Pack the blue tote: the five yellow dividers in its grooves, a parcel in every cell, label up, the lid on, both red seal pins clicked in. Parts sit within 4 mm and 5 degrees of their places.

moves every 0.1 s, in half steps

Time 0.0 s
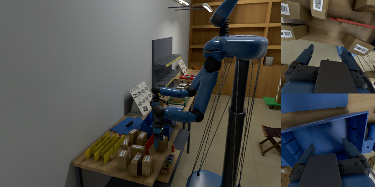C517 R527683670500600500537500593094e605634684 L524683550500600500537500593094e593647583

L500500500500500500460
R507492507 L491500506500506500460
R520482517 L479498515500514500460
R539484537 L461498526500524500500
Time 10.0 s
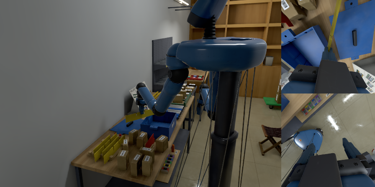C517 R629680674500600508574495567094e629650595 L499671653499600500439500580003e527633581

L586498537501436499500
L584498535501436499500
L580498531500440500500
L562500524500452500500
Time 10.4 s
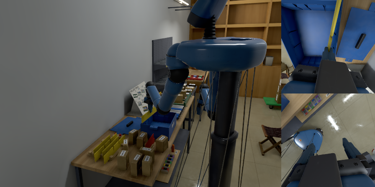C517 R629680674500600508574495567094e629650595 L515671660499600500412500548003e535632585

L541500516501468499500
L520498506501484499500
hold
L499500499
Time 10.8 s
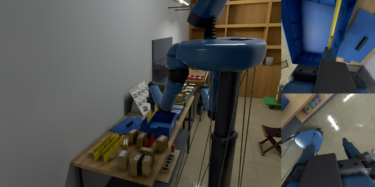C517 R629680674500600508574495567094e629650595 L520671662500600500406500534003e537632586

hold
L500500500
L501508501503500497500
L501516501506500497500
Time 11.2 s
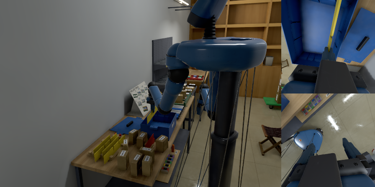C517 R629680674500600508574495567094e629650595 L521672662501600502406500534003e537632585

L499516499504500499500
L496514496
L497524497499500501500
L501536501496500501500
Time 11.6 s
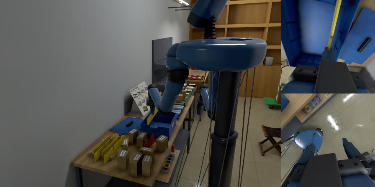C517 R629680674500600508574495567094e629650595 L520677661501600502406500534003e537634584

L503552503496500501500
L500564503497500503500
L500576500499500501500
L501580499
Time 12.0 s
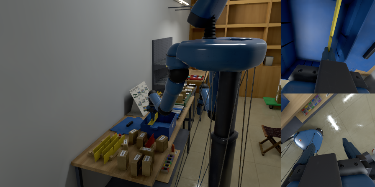C517 R629680674500600508574495567094e629650595 L520693662500600499406500534003e537633584

L500568500
L500550500500500500512
L500526500
hold
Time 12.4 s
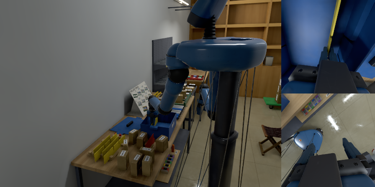C517 R629680674500600508574495567094e629650595 L520702662500600499406500534015e537633585

hold
L501496499
L501474499
L500448500
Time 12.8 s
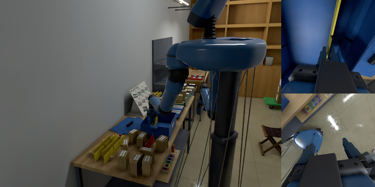C517 R629680674500600508574495567094e629650595 L520698662500600499406500534015e537633584

L500422500
L497412497500500500509
L486432488
L472460474
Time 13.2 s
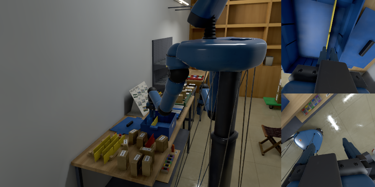C517 R629680674500600508574495567094e629650595 L518682660500600500406500534015e537634584

L450482454
L433494440500502500500
L425500434
L426500432
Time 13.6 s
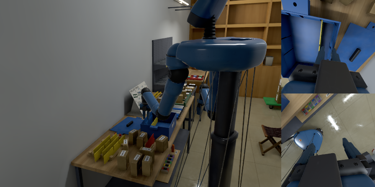C517 R629680674500600508574495567094e629650595 L506681649500600500406500535024e533638575

L426500432
L426500432
L425500434
L426500432500502500500
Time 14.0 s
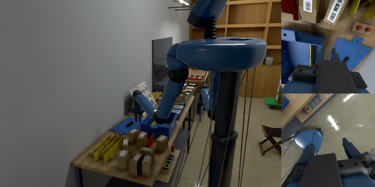C517 R629680674500600508574495567094e629650595 L487681631500600500406500535024e528641566

L426500432
L426500432
L425498434
L425498434
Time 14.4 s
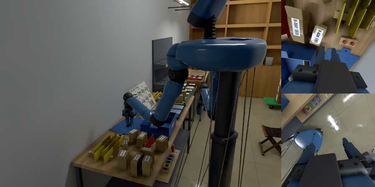C517 R629680674500600508574495567094e629650595 L470681616501600500407500536024e524642560

L426500432499502501500
L426500432
L425498434
L425498434
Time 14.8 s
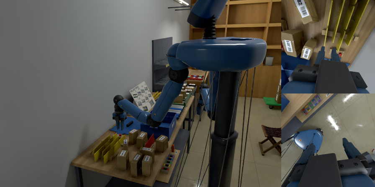C517 R629680674500600508574495567094e629650595 L453681601500600500407500536024e517642556

L427500434
L427500434
L427500434
L432500438
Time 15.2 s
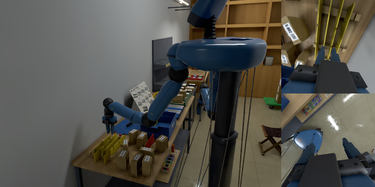C517 R629680674500600508574495567094e629650595 L439681588500600500407500536024e509639552

L451506455500502500500
L471512473
L487510487
hold
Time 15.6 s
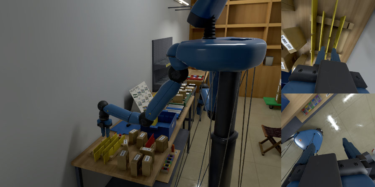C517 R629680674500600508574495567094e629650595 L431683580501600500407501537024e504637550

L499498501
hold
R500498500 L500498500
R500488500e500490500 L500490500e503492500
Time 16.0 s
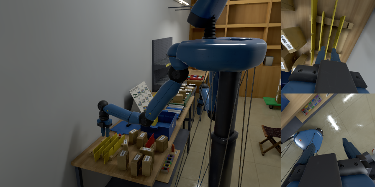C517 R629680674500600508574495567094e629650595 L431683580500600500407500537024e504637550

R500474500e500476497 L500476500e503478500
R500468500e500466497 L500468500e503468500
R501474499e500470497 L503472500e503472500
R501488499 L503486500
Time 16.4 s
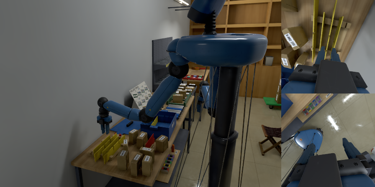C517 R629674674500600508574495567094e629644595 L431676581500600500407500537024e504631550

hold
hold
hold
hold
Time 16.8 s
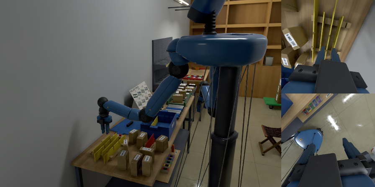C517 R629674674500600508574495567094e629644595 L431677581500600500407500537024e504631550

L500530500
L499558501
L500562500
L500550500
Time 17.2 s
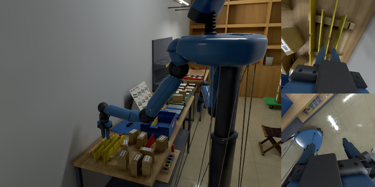C517 R629674674500600508574495567094e629644595 L431688581501600500407501537024e505631550

L500530500
hold
hold
hold
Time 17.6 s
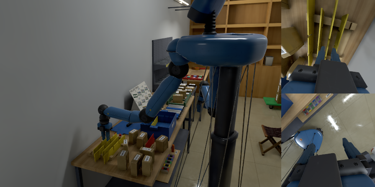C517 R629674674500600508574495567094e629644595 L431690581500600500407500537024e505631550

hold
hold
L501514499
L501530499
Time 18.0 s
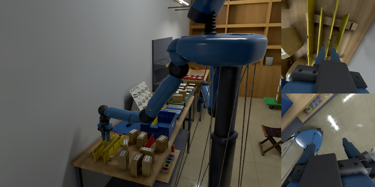C517 R629674674500600508574495567094e629644595 L431693581501600500407501537024e505631550

L501536499
L500534500
L500532500
L500524500500500503476
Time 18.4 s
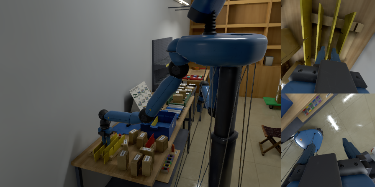C517 R629674674500600508574495567094e629644595 L431700581500600500407500537024e504631550

L500512500
L500504500500500500500
hold
hold
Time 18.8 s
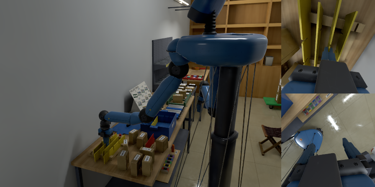C517 R629674674500600508574495567094e629644595 L431701581500600500407500537003e504631550

hold
L500496500
L500478500
L501456499
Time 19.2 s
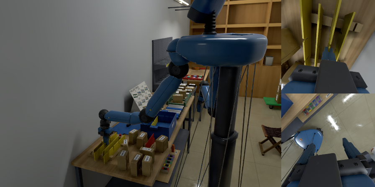C517 R629674674500600508574495567094e629644595 L431698581500600500407500537003e505631550

L501432499
L501414501
L503402503
L507404507499504499500
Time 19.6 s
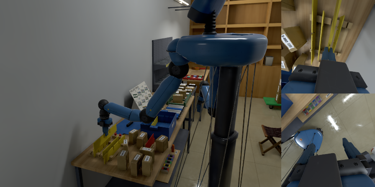C517 R629674674500600508574495567094e629644595 L432678581499600500407499538003e505631550

L519432520499518499500
L533462534500536500500
L550484552500552500500
L563494565500562500500
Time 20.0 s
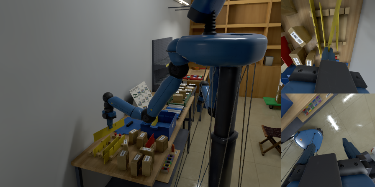C517 R629674674500600508574495567094e629644595 L439671588499600500420499560003e508632553

L570498569499564499500
L570500569500566497500
L570502569501566499500
L568500568500566500500
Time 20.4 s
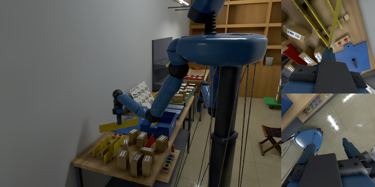C517 R629674674500600508574495567094e629644595 L456671606499600500466500594003e515634558

L568500565500566500500
L571500562503566500500
L573500561503566500500
L573498558500566500500
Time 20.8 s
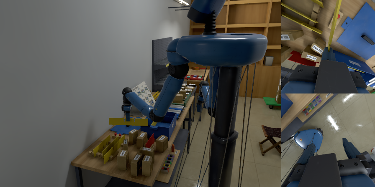C517 R629674674500600508574495567094e629644595 L472671620499600501517500599003e522635562

L576500555500566500500
L577500554500564500500
L578500552500564500500
L581500552500566500500
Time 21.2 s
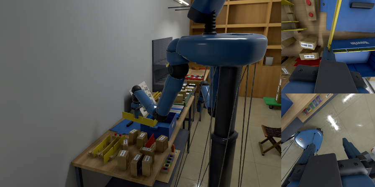C517 R629674674500600508574495567094e629644595 L489671632499600501563500578003e528636566

L584500549500566500500
L586498548499566499500
L586498545499566499500
L587500544499566499500
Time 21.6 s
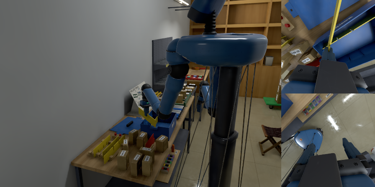C517 R629674674500600508574495567094e629644595 L509671643499600500593501536003e534635570

L588500542499566499500
L588500540500566497500
L587498538501564499500
L583498537500562500500
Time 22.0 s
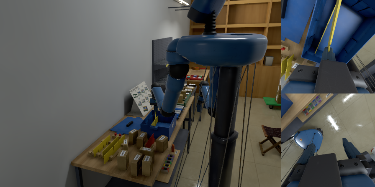C517 R629674674500600508574495567094e629644595 L528671652499600500599501486003e541633576

L565500526500548500500
L542500518501532499500
L520498509501516499500
hold
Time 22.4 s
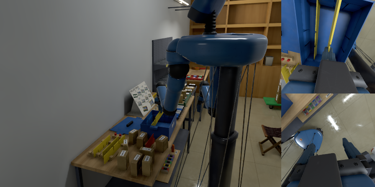C517 R629674674500600508574495567094e629644595 L536671656500600500594500465003e544632579

L499500499
hold
hold
L500508500504498499500
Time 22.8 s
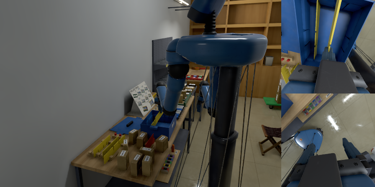C517 R629674674500600508574495567094e629644595 L536671656500600501594500466003e544632579

L500516500509498497500
L500514497
L499512496
L499524499497500500500
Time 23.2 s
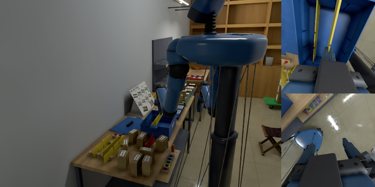C517 R629674674500600508574495567094e629644595 L536675655501600504594500466003e544633576

L501538501494500503500
L501552501494500503500
L501564501
L500576500
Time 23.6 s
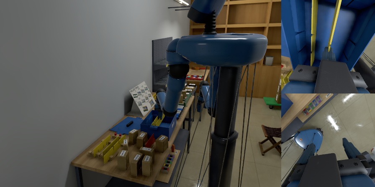C517 R629674674500600508574495567094e629644595 L536686656500600500594500466003e544633576

L499580499500500500500
L499568499
L500550500500500500512
L500526500
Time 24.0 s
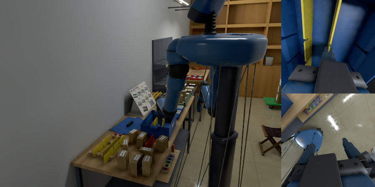C517 R629674674500600508574495567094e629644595 L536702656500600500594500466003e544633577

L500508500
hold
hold
L500498500
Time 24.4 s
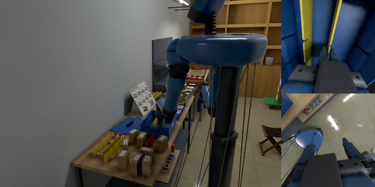C517 R629674674500600508574495567094e629644595 L536702656500600500594500466015e544632577

L500494500
L500472500
L500448500
L500426500
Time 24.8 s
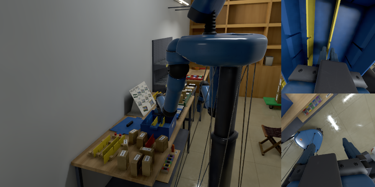C517 R629674674500600508574495567094e629644595 L536694656500600500594500466015e544633576

L500414497500500500509
L489430489
L474456476
L451478455
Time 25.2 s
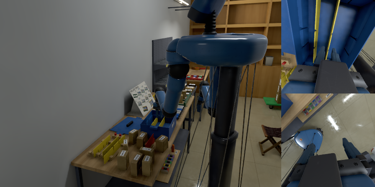C517 R629674674500600508574495567094e629644595 L532680652500600500594500466024e543634574

L432492438500502500500
L422500428
L419502425
L421500427
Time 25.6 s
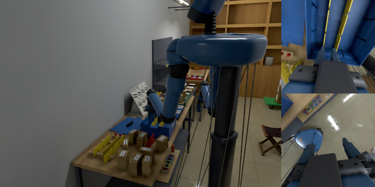C517 R629674674500600508574495567094e629644595 L515680636500600501594500465024e540639563

L422500428
L422500428499502501500
L421500427
L421500427
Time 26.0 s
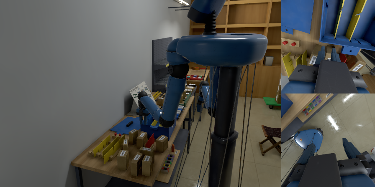C517 R629674674500600508574495567094e629644595 L497680619500600500593500465024e537641553

L421500427
L421500427
L419500428
L419498428499502501500
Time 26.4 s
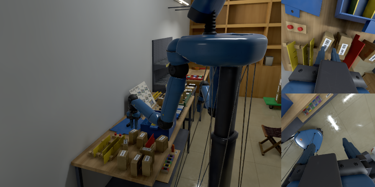C517 R629674674500600508574495567094e629644595 L479680603500600500593500464024e534642548

L419498428
L419500428
L419500428
L419500428
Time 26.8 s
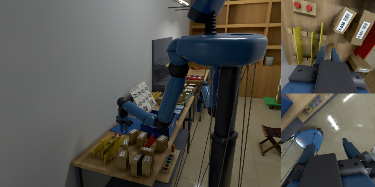C517 R629674674500600508574495567094e629644595 L464680588500600500593500464024e528641546

L422502431
L434518441500502500500
L450534454
L472542474
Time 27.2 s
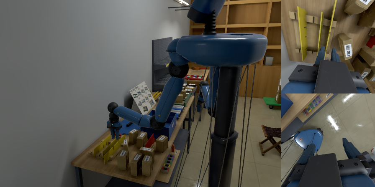C517 R629674674500600508574495567094e629644595 L448686574501600500593499463024e521639544

L490542493
L500526503
L503506503
hold
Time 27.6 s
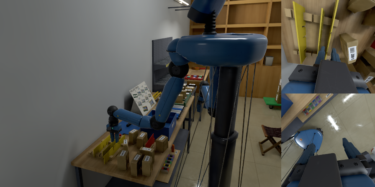C517 R629674674500600508574495567094e629644595 L448690574500600500593500463024e521640543

hold
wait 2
L500516500
L500532500
L500536500
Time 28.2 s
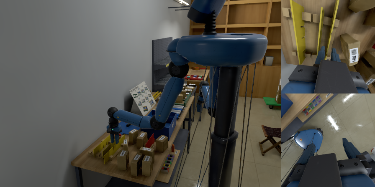C517 R629674674500600508574495567094e629644595 L448694574500600500593500463024e522640543

L500534500
L500530500
L500524500499500501476
L500514500
